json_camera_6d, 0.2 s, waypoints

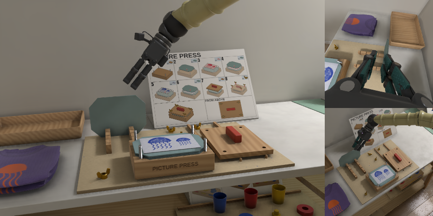R -97 -89 1010, -61 79 5, -8 -12 99, 22. Base. Camera 376, -4 -96 -26
{"arm": {"position": [-0.097, -0.089, 1.010], "rotation": [-0.786, -0.602, -0.139, -0.082, -0.122, 0.989], "gripper": 0.022}, "base": [0.000, 0.000, 0.000]}

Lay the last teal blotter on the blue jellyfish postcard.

{"arm": {"position": [-0.125, -0.094, 1.031], "rotation": [-0.761, -0.585, -0.280, -0.167, -0.241, 0.956], "gripper": 0.022}, "base": [0.000, 0.000, 0.000]}
